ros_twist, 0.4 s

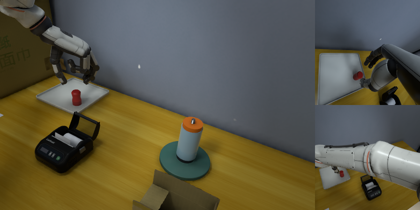R 590 444 861, -1 0 -100, 94 -35 0, 52, tips 21 30 176, 34 103 178, 9 103 178, -14 57 94, -30 56 85. Camera 260 -281 1262, 61 58 -54, 73 -68 10

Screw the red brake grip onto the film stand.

twist: {linear: {x: -0.002, y: 0.005, z: -0.029}, angular: {x: 0.00, y: 0.00, z: 0.00}}
gripper: {position: 0.052}
thumb: {thumb_x: 0.000, thumb_y: 0.000, thumb_z: 0.000}
index: {index_x: 0.000, index_y: 0.000, index_z: 0.000}
middle: {middle_x: 0.000, middle_y: 0.000, middle_z: 0.000}
ring: {ring_x: 0.000, ring_y: 0.000, ring_z: 0.000}
little: {little_x: 0.000, little_y: 0.000, little_z: 0.000}
